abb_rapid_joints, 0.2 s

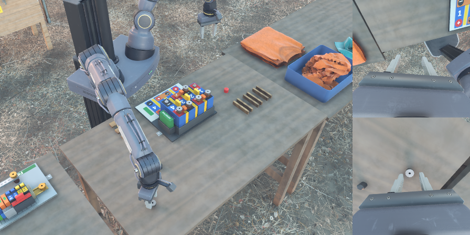R joints 32 65 -6 32 -12 72 -42, 575 -559 48, 0 0 -100, 18 -98 0, 43. L joints 36 8 26 111 -27 61 -37, 371 329 217, 0 0 -100, -63 -77 0, 58. Torso joints 585. Base. Camera 992 -1107 1213, -34 60 -72, 87 49 0
T_ROB_R: MoveAbsJ [31.9,64.6,-6.1,32.1,-11.5,72.2,-41.8], vmax, fine, tool0;
T_ROB_R: g_MoveTo 42.5;
T_ROB_L: MoveAbsJ [36.0,7.6,26.0,111.1,-26.6,61.0,-36.9], vmax, fine, tool0;
T_ROB_L: g_MoveTo 57.7;
Set_torso [585.0];
Set_base [0.0,0.0,0.0];

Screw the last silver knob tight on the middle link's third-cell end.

T_ROB_R: MoveAbsJ [31.9,64.0,-6.0,33.2,-11.5,71.3,-41.8], vmax, fine, tool0;
